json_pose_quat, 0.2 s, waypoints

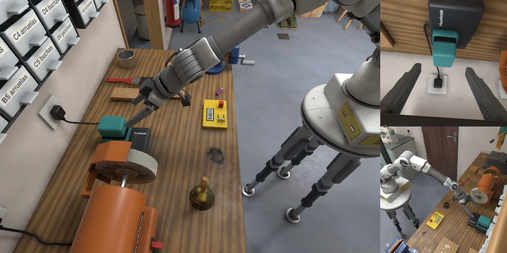R 777 153 168, 71 2 -70, -3 100 0, 80. Camera 573 535 627, 5 -60 -80, -100 -8 0
{"arm": {"position": [0.777, 0.153, 0.168], "rotation": [0.385, -0.011, 0.923, 0.007], "gripper": 0.080}}

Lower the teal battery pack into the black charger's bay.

{"arm": {"position": [0.767, 0.152, 0.177], "rotation": [0.382, -0.011, 0.924, 0.006]}}
